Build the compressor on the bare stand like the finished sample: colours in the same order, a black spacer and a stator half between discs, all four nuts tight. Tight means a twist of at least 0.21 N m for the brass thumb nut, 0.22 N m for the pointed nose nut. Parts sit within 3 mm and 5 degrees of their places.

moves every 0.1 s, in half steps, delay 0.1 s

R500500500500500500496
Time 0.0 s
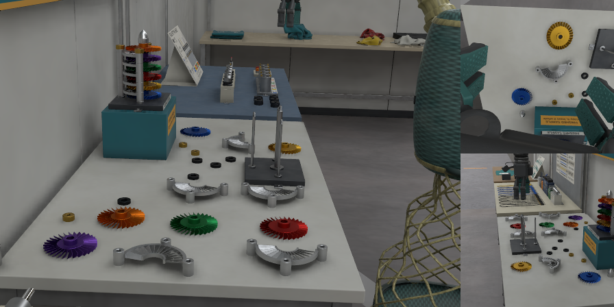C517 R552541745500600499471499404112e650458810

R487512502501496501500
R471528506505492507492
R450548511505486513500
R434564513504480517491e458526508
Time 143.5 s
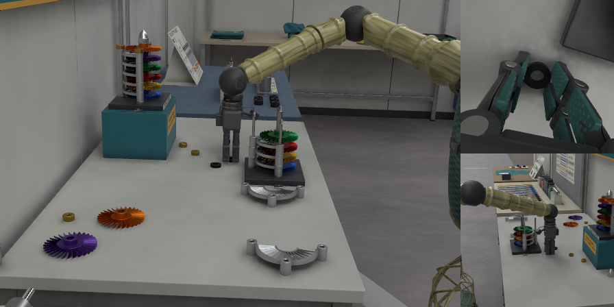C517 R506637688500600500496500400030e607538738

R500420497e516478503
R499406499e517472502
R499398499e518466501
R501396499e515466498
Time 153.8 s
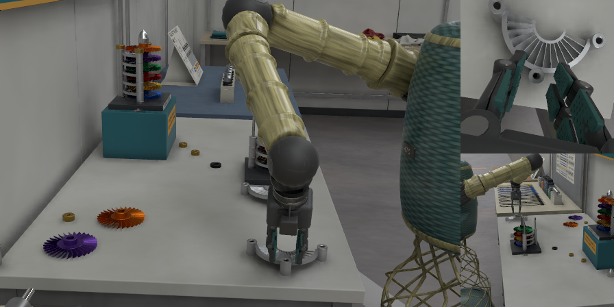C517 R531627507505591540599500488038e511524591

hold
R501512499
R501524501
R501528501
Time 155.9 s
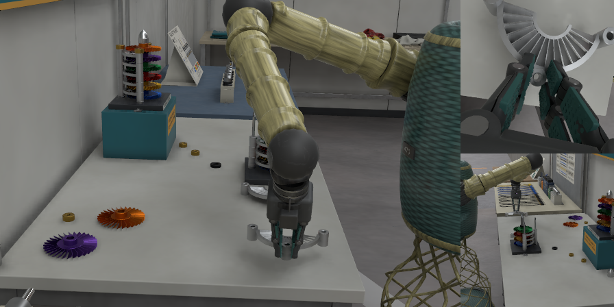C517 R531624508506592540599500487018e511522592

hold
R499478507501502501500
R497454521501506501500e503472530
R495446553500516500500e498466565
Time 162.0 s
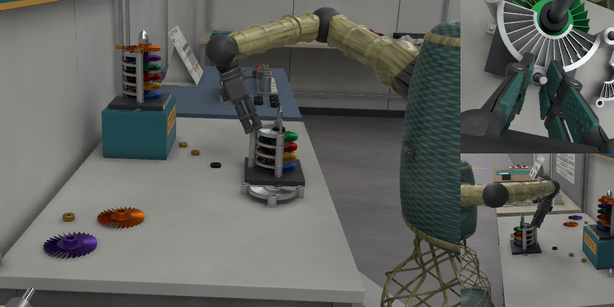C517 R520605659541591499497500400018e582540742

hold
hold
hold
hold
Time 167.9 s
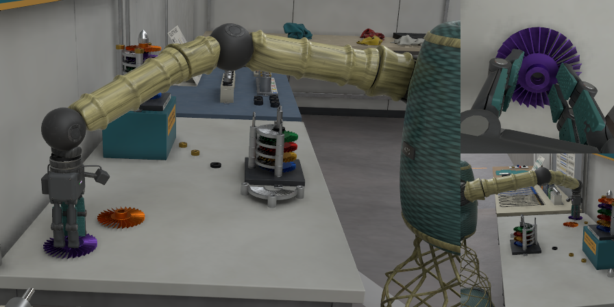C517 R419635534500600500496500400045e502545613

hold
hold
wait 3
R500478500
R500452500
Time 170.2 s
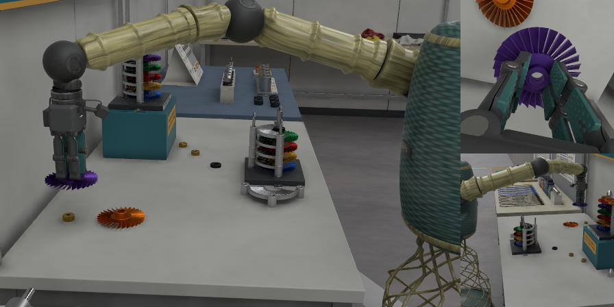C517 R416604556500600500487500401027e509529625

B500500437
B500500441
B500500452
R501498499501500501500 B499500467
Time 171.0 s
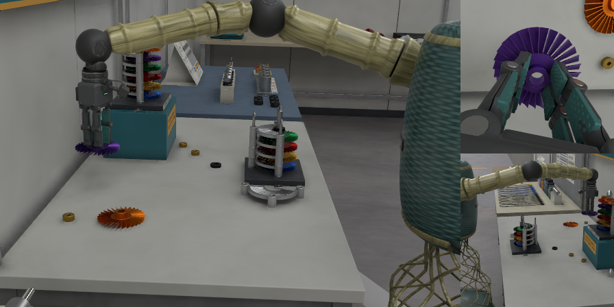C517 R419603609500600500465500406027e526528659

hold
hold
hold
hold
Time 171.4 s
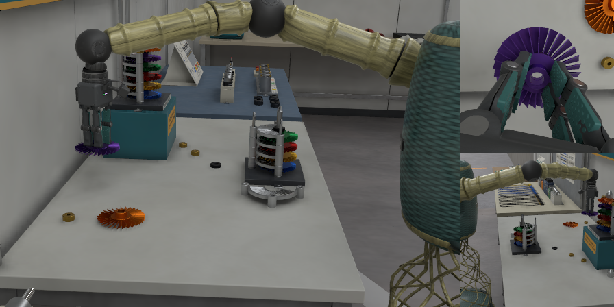C517 R419604609500600500465500406027e527528659

hold
R511476502
R526456507
R556454521
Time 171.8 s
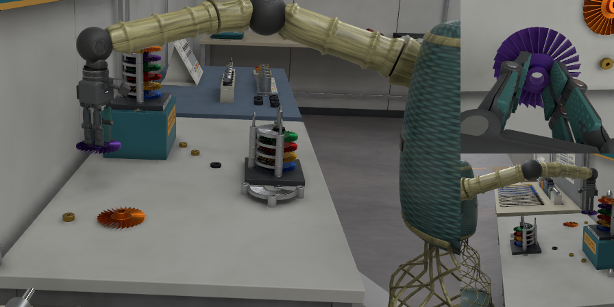C517 R420601609500600500465500406027e527527659

R585468531499498499500e547446586
R599478536e556450596
R602480536e558454591
R604482535500498497500e561456582
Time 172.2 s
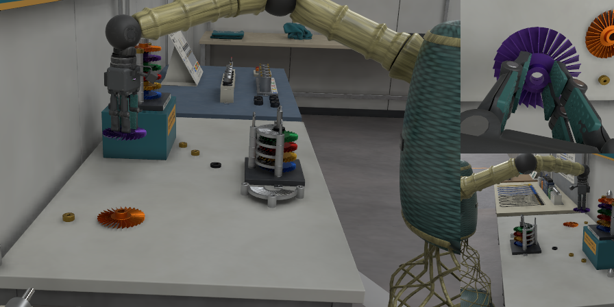C517 R438594615499600500466500406027e537515675

R604482535e562460578
R604482537e565466575
R602482536500498497500e566470570
R604482535e566474568
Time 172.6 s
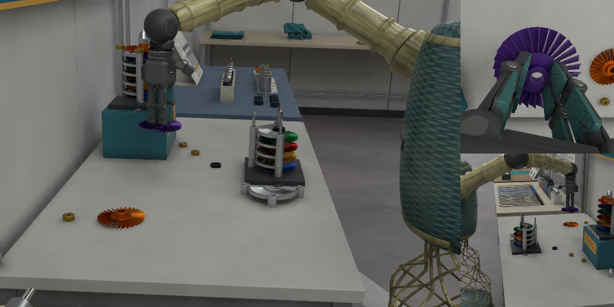C517 R458591622499600500467500406027e551506693

R602480533e568476565
R602482536500498497500e571480565
R602484536e571484562
R602482536e575486560
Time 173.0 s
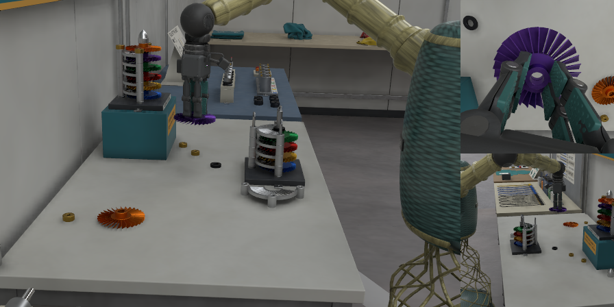C517 R483587630499600500468500405027e567500708

R602482536e578492560
R604482535500498497500e578496557
R601482535e580498554
R601482535500498497500e582502553
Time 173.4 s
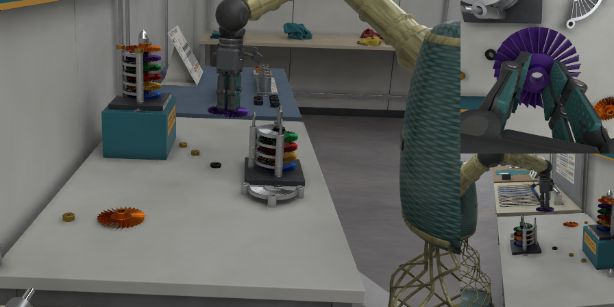C517 R505583638499600500469499405027e584498721

R595482532e579508550
R576486526e563510538
R553490519e544510526
R527494509
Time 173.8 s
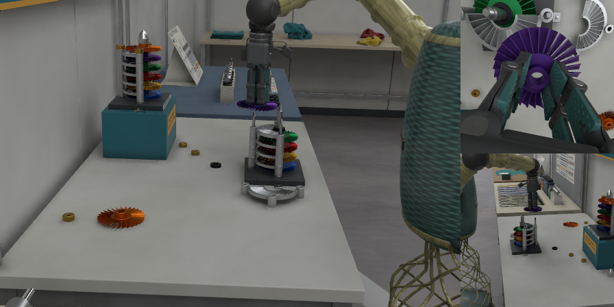C517 R522581644499600499470499405027e601500731

hold
hold
hold
R518500516
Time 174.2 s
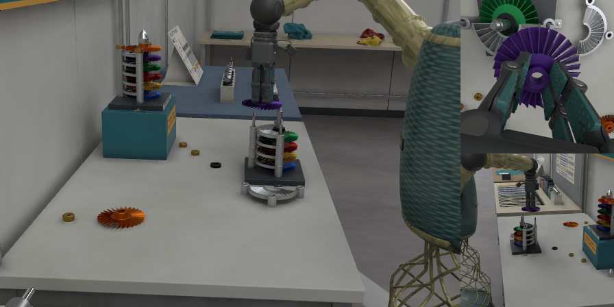C517 R526580645500600500470500405027e604500733

R537502534
R555504550
R559506557e572546546
R545516543501498499500e553544537
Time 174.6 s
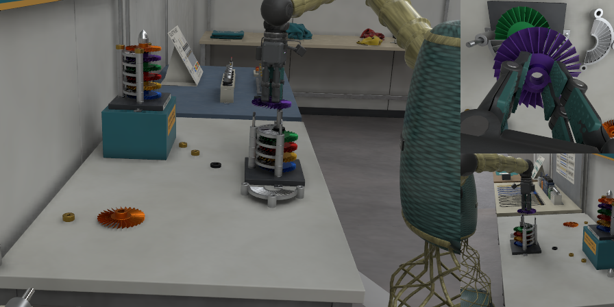C517 R534581653499600499470499405027e613504739

R527528524e527530521
R510538509e503518508
R504548501e490516505
R500552500e486516504
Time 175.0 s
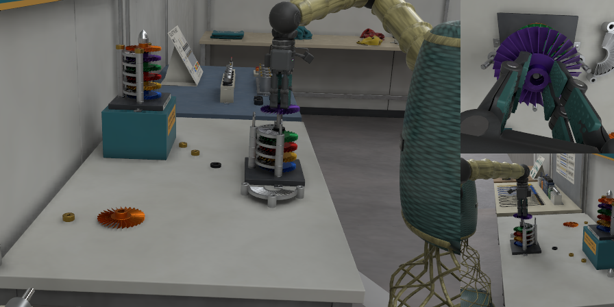C517 R540588658500600500471500404028e621512745

R499556499e486518504
R499544499
R499528499
R499512499
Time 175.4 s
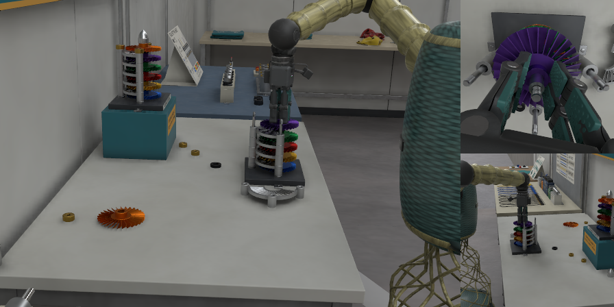C517 R540598658500600500471500404027e618515745

hold
hold
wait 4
R499500499500500500516
hold
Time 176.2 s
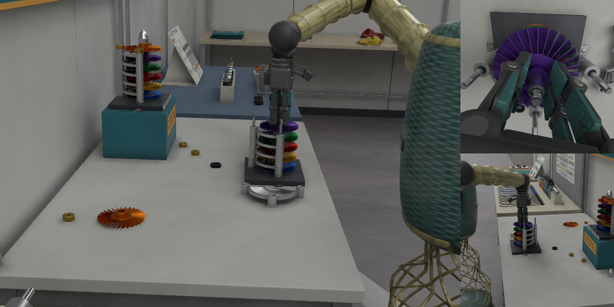C517 R540599658500600500471500404027e617515745

hold
hold
hold
hold
R500474500
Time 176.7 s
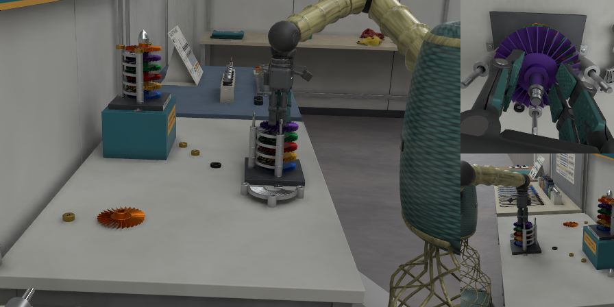C517 R539599658500600500471500404044e617515745

R494446500
R475428507500496500500
R450428514501492499503e488476486
R422458521501488499500e465486485
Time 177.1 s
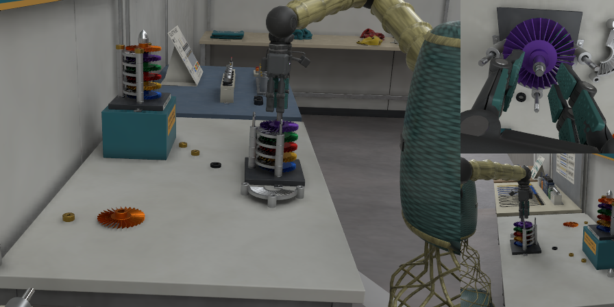C517 R536587659500600500473500404044e619512744

R405496527500484500504e450492481
R398520529500482500500e440500480
R398530529500484500500e437506480
R401540529501484501500e437512480
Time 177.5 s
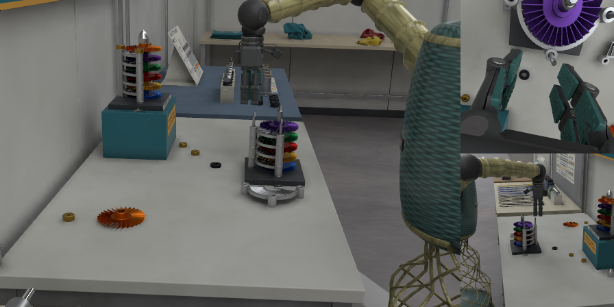C517 R519585665501600500482500402048e609510740

R408550527501484501500e438516482
R423570522500486503500e443524486
R441588517500490503503e450532490
R467602510e459538495
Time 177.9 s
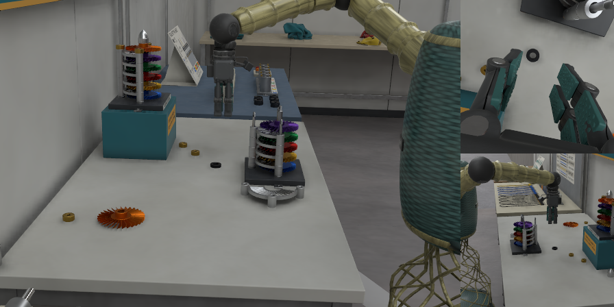C517 R499596671501600500494500400048e596513736

R486608504e467540500
R496608502500498503500e472540501
R500604500e475538501
R501584499e479532500
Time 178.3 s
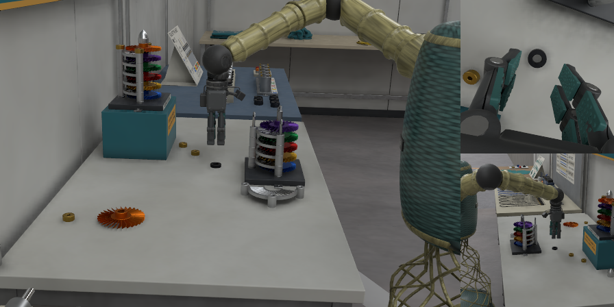C517 R494621672501600500496500400051e587521735

R501560499e484524499
R501532499
hold
hold
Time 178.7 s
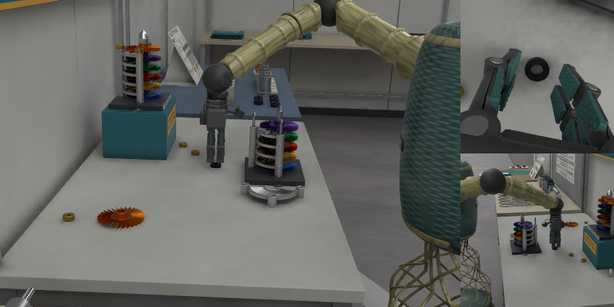C517 R494632672500600500496500400051e584526735

hold
R501510499
R501520499
R500524500
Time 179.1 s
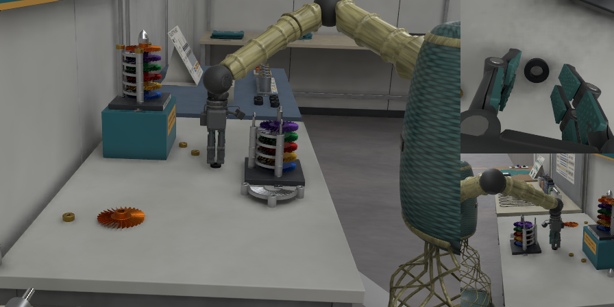C517 R494634672500600500496500400051e584526735

R500520500
R501510501
hold
hold
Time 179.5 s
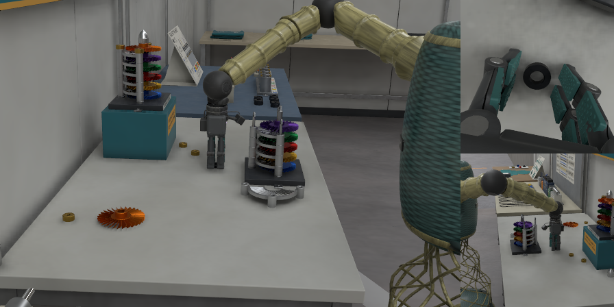C517 R494637672500600500496500400051e582528735

R501500499500500500460
R500500497500500500460
R499500499500500500460
R500500500500500500490
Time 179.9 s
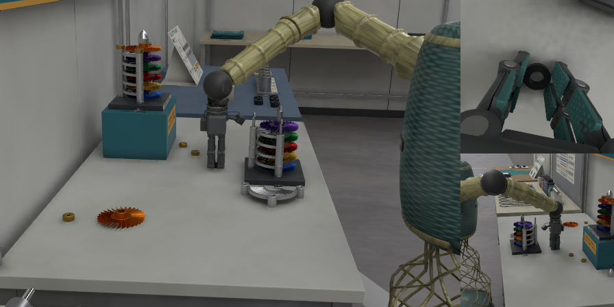C517 R494637672500600500496500400031e582528735

R500498500500500500490
R500498500500500500490
hold
R501500499
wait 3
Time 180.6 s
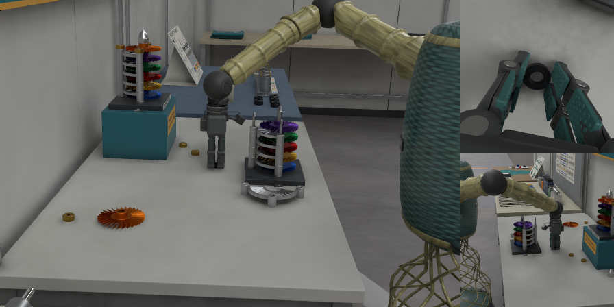C517 R494637672500600500496500400031e582528735

R499474499e507496504
R499446499e516484503
R501420499e523470502
R501404499e526464502
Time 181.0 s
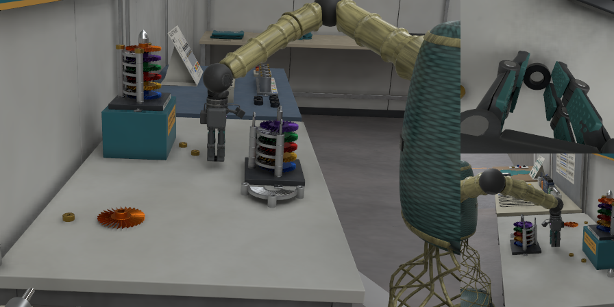C517 R494630672500600500496500400031e584526736

R500396497e525460499
R501396499e524462497
R511396497e530464500
R524398492e536464503
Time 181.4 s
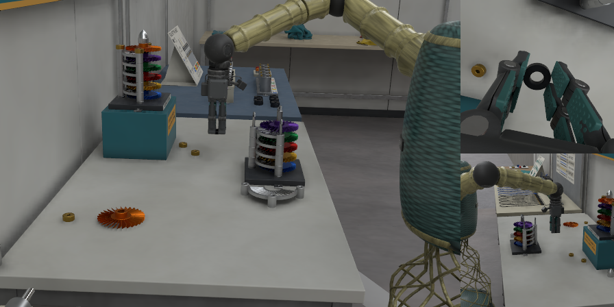C517 R495611672500600500496500400031e590518736

R547412484e543470506
R567426477501500499500e549478512
R582444475e556482516
R592458473e559488518
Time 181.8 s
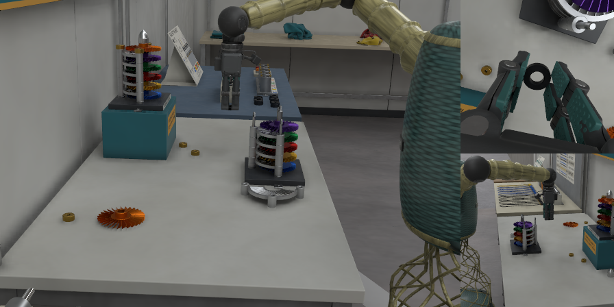C517 R504591669499600500496500400031e600512738

R596468471e558498520
R596472468e555502520
R595474470e553502519
R591476472e549502515
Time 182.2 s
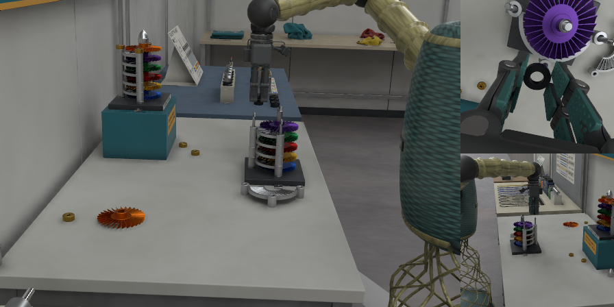C517 R527583662499600500497500400031e613511742

R570494477e533506511
R543512485
R518512492
R506504497
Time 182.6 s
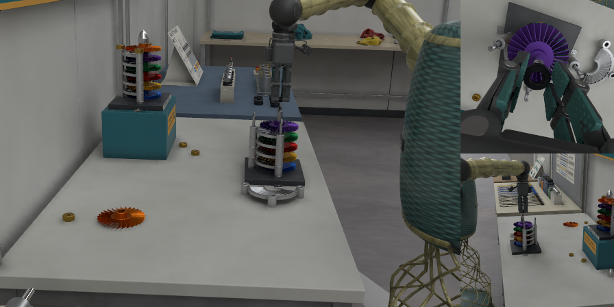C517 R539582658500600500497500400031e621512745

R501500499
hold
hold
R500510500
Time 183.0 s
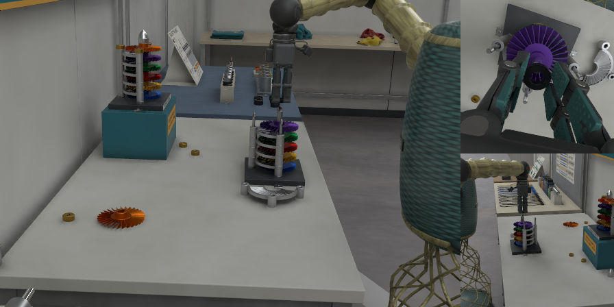C517 R540582658500600500497500400031e621512745

R501520499
R501532499
R500538500
R500542500
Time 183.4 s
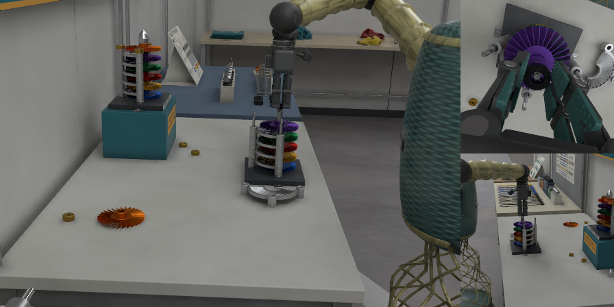C517 R540588658500600500497500400031e620513745

R501540499e490518505
R500532497
R501522499
R500510500
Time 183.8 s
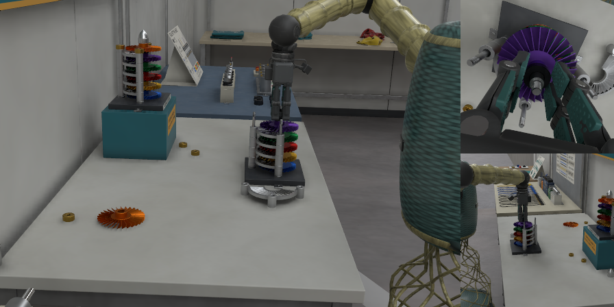C517 R540596658500600500496500400031e618516746

hold
hold
R500502500500500500516
hold
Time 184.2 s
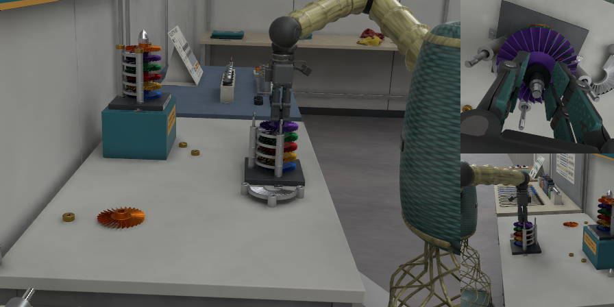C517 R540596658500600500497500400031e618516746

hold
hold
R500498497
hold
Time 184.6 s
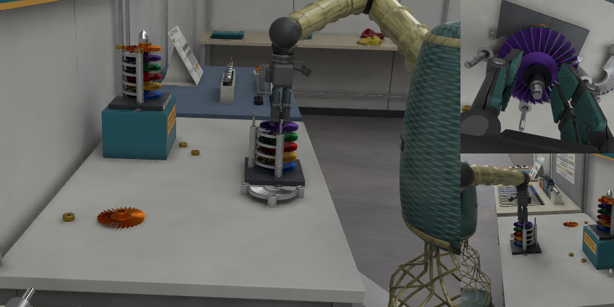C517 R540596658500600500497500400047e618516746

hold
hold
R500474500
R500446497
R498422487500494497500e504472490
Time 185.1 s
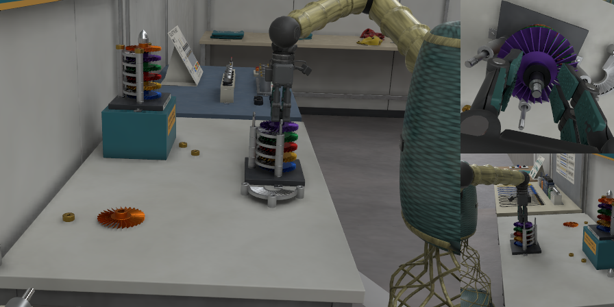C517 R540594658500600500497500400047e619515746

R496414472500484494500e488462481
R491442451501466490500e456454465
R490482434502454486497e427454453
R488514424503448484500e407462445
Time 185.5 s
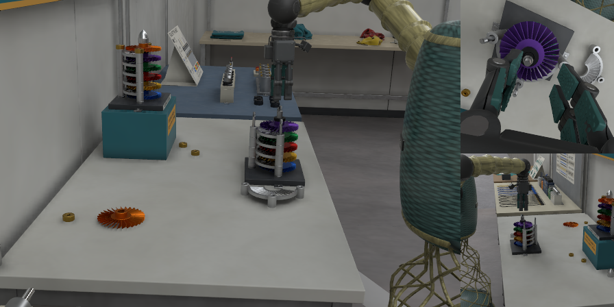C517 R539579653503600500510500400047e616508741

R488532421505448486496e398474443
R489542423505448486500
R489544423506448487500
R489544423507448490500e397488426
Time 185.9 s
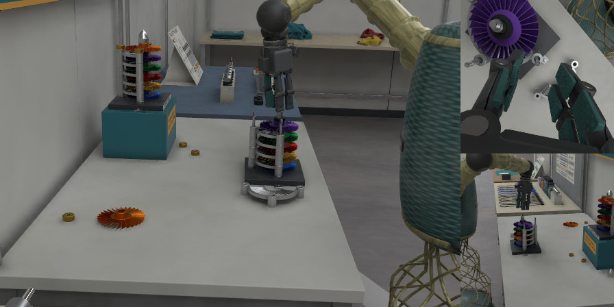C517 R536584636513599508547501412043e594501728

R491544421507446490500e397496423
R492544423509448490500e400500414
R492546423511448491497e403500407
R492546423511448494500e410504402
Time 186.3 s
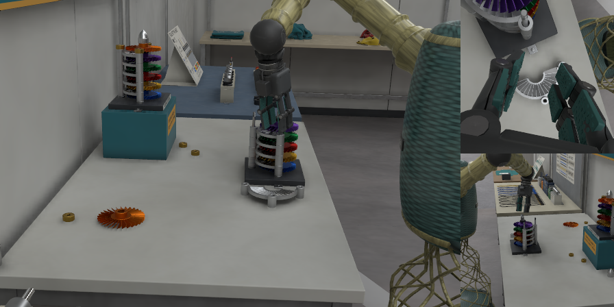C517 R534594619516597520578500437043e571499710

R492548425511448494500e414508398
R494560427513450495500e417516398
R494574432510456498500e423526398
R496586448508466500500e432538417
